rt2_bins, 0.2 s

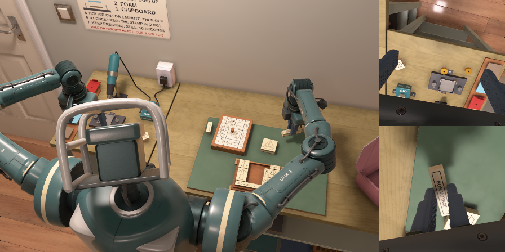R 593 -344 72, 0 0 -100, -89 -45 0, 16. L 343 309 238, 0 0 -100, 0 100 0, 110. Base. Camera -354 -290 1183, 61 22 -77, 27 -96 -6

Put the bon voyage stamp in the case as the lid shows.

0 116 136 131 128 128 181 231 128 128 128 128 128 128 0 128 128 128
